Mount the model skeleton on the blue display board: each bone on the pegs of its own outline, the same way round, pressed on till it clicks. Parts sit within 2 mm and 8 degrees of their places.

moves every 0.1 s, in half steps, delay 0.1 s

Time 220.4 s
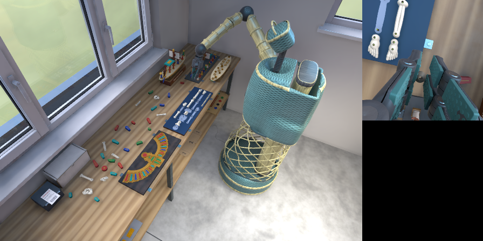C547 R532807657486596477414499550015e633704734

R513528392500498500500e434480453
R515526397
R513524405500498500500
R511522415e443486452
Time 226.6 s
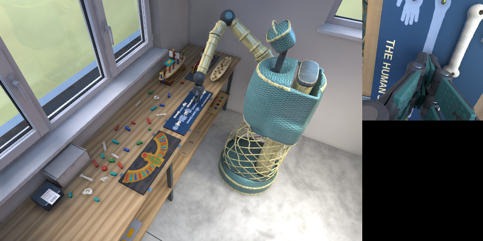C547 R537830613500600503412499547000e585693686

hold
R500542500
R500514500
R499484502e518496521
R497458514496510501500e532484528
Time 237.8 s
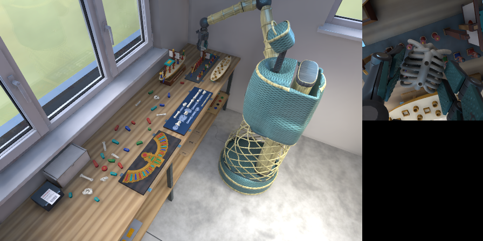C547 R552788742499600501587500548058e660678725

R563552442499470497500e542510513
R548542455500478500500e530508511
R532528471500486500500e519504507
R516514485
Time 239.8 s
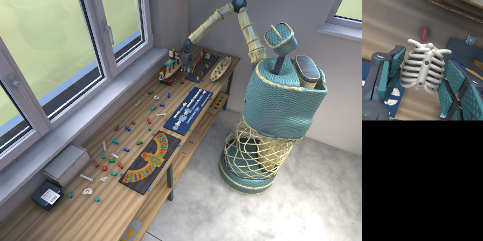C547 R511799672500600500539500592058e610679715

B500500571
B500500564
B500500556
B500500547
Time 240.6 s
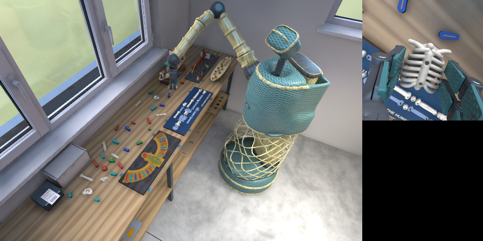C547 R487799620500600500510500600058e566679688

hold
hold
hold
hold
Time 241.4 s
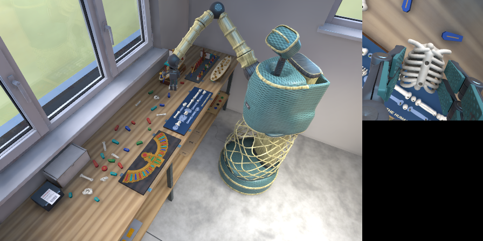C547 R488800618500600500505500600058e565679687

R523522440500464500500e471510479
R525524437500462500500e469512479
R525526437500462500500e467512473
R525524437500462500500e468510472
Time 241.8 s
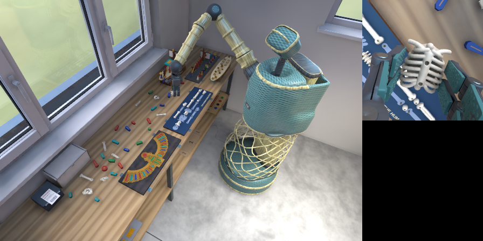C547 R493805605500600501478499598058e559680682

R525524437498460499500
R524524438498462499500
R524524438499462502500
R525522437499462502500e468512465
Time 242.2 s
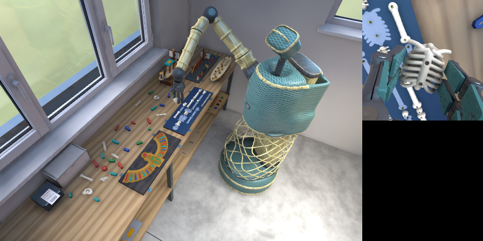C547 R498811592500600500451500587058e552682675

R527522437500462500500
R524524438498462499500
R523524440498462499500
R522526444498464499500e468518463
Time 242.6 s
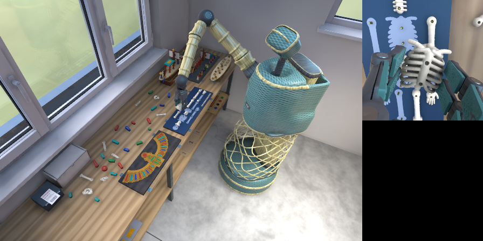C547 R503816578500600500428500569058e545684666

R519526454500468500500e470520466
R511528468500472500500
R509530482498478499500
R505524491
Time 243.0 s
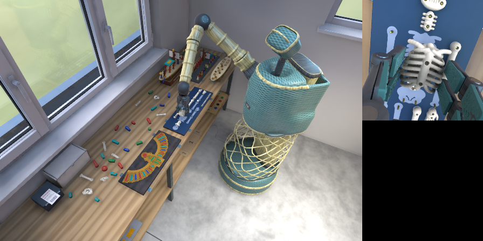C547 R507822569500600500414500550058e538688658

R501518498499496502500
R500508500
R501502498500500500500
R500498500
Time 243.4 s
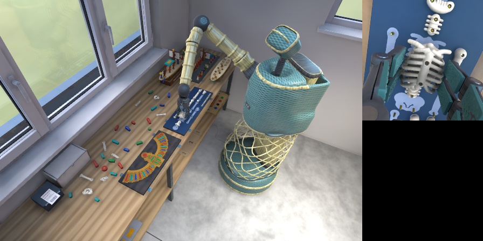C547 R507825569499600500412500547058e536689656

hold
hold
hold
R501500498
hold
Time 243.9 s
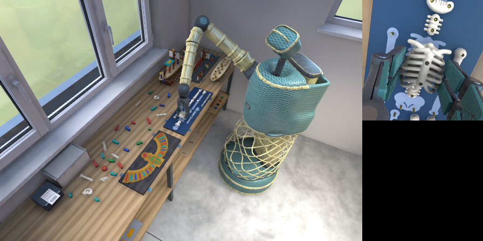C547 R507825569500600500412500547058e536690656

hold
hold
R499510496
R499520491
R500522494502500501500e488512485
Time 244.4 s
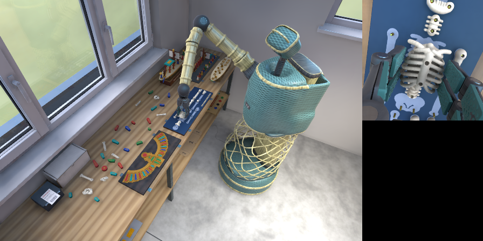C547 R507826568500600500412500547058e536690655

R501518498e490510492
R500512500e493506495
R501508498
R501508498
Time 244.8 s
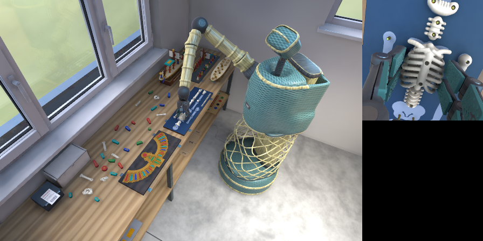C547 R507830568500600500412499547058e533692653

R500508500
R500510500
R501510498
R501502498
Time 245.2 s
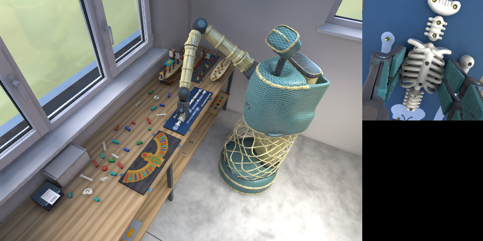C547 R507832568500600500412499547058e533693652

hold
hold
R501498498500500500510
R501498498500500500505
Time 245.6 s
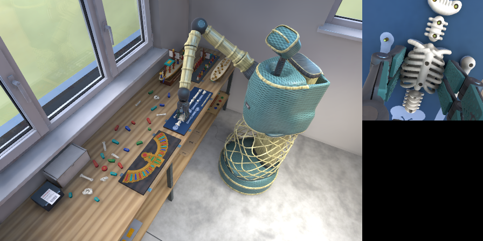C547 R507833568500600501412499547058e533693652

R500500500
hold
R500492500
R500474500
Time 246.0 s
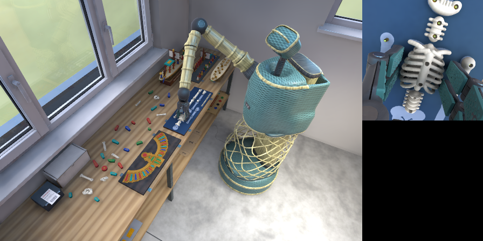C547 R507833568500600501412499547063e532693651

R501462498
R503460499
R501470498e511492517
R498484495e503502510
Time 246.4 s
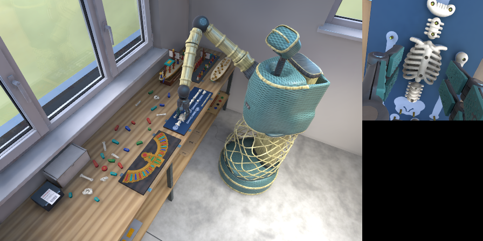C547 R507826567499600500412499547063e536689654

R498494495e500502500
Re499500497
hold
R500500500498500499460
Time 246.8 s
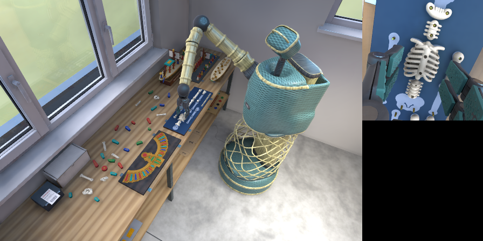C547 R506824567500600501412499547063e536689655

R500500500498500499460
R500500500500500500460
R501500498500500500460
R501500498500500500477
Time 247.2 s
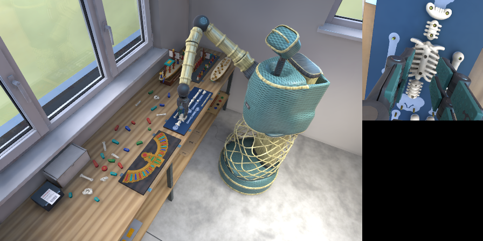C547 R506824567500600500412500547022e536690655

hold
R500502500
R500512500
R500522500
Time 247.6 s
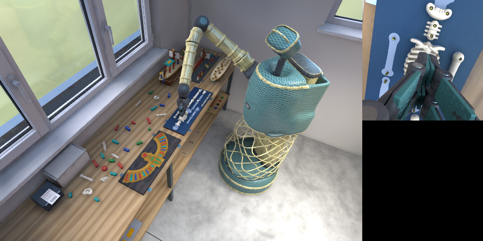C547 R506824567500600500412500547000e536690655

R500526500
R500526500
R500526500
R500532500
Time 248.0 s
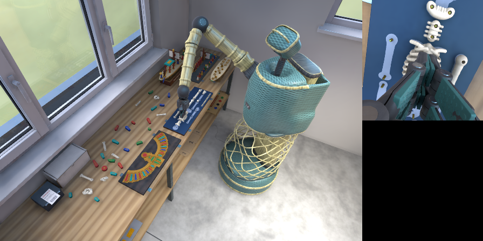C547 R506827567500600500412500547000e534691653

R500532500
R501532498
hold
hold
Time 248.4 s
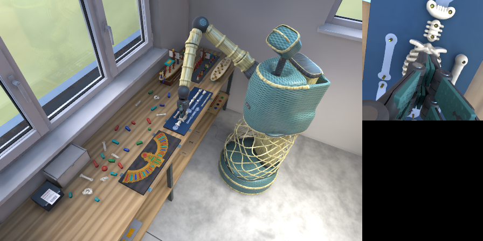C547 R506828567500600501412499547000e534690652

R501506498
R501482498e508498518
R501466498e513492522
R502460501500500500540e515486516
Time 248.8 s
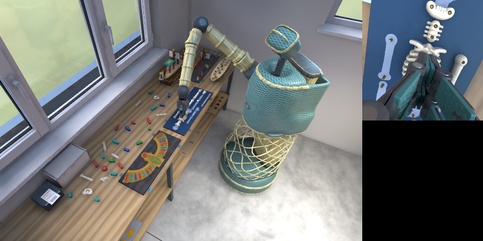C547 R506827566500600500412500547000e535690653

R502468501500500500540e513486511
R500476500500500500540e509490510
R500486500500500500540
R500496500500500500540
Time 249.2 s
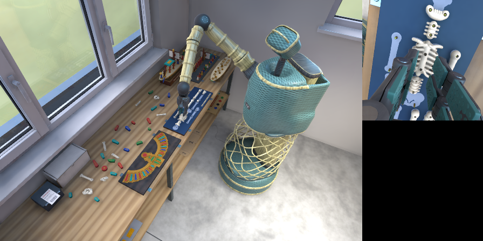C547 R506819567500600500412500547037e538688656

R500500500500500500533
hold
hold
R501500498
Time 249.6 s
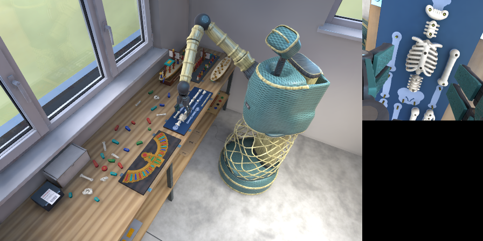C547 R506819567500600500412500547085e538687657

hold
hold
hold
B500500503
B500500511
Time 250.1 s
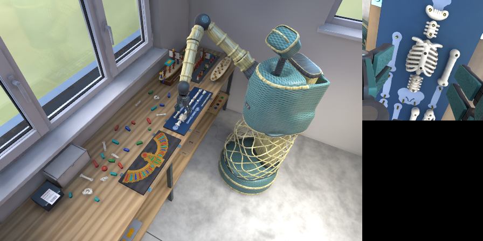C547 R506819567500600500412500547085e538687657

B500500521
B500500532
R501500496 B500500543
B500500553
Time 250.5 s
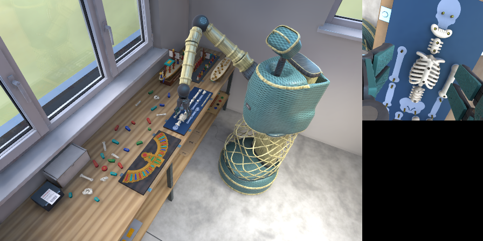C547 R507819557500600500409500542085e533687649

B500500560
R501500498 B500500567
R501500498 B500500573
B500500576
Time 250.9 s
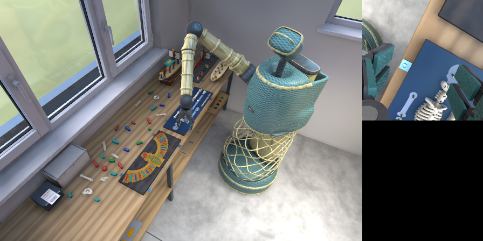C547 R512819528500600500403500525085e521687623

R501500498 B500500578
B500500579
B500500578
B500500575
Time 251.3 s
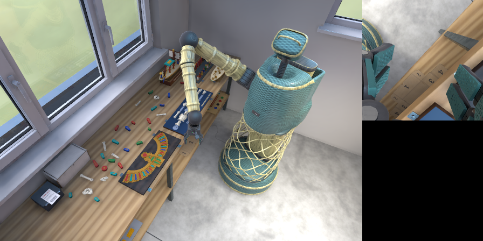C547 R526819492500600500400500502085e513687587

B500500570
B500500564
B500500556
B500500548
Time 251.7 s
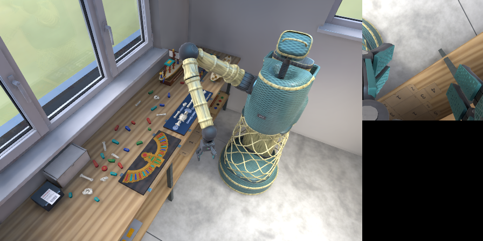C547 R545819464500600500402500481085e513687553

B500500538
R499498502 B500500528
R499498502500500500500 B500500516
R497500503 B501500506
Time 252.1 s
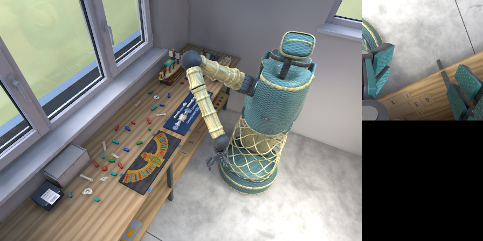C547 R559819449500600500405500469085e516687535

B505500500
B511500499
B518500500
B524500500
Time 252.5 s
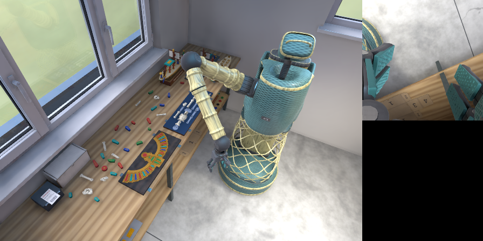C547 R559819447500600500405500468085e515687531

B531500500
B538500500
B544500500
B549500500
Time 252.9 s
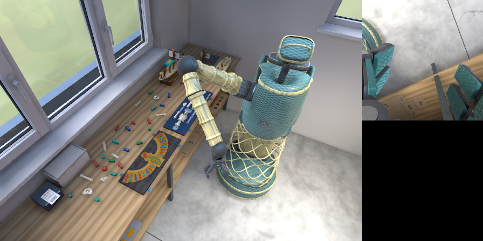C547 R553819435500600500405500468085e509687519

B554500501
B558500501
B562500501
B566500501
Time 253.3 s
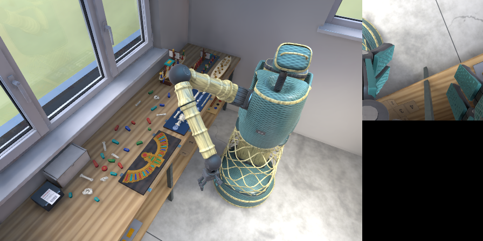C547 R542819414500600500405500468085e498687499

B569500501
B571500501
B571500501
B572500501
